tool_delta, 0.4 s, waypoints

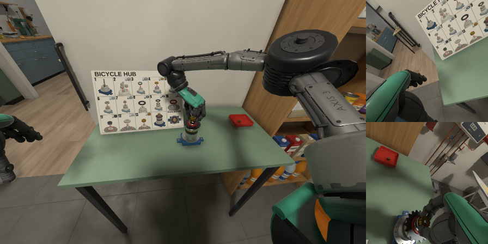R 63 301 430, 1 100 0, 95 -1 -32, 17, tips 16 30 125, 24 60 125, 7 63 126, -10 43 56, -22 42 51. L -353 250 177, 0 100 0, 41 0 -91, 96, tips 15 12 123, 21 -106 124, 4 -106 125, -13 -107 122, -28 -104 102. Base. Camera 445, 4 61 79, 100 -6 0

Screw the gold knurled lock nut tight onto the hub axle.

R498500500501499495501t500499500i500501500m500501500r500500500l501500501 L500501500 B500500500
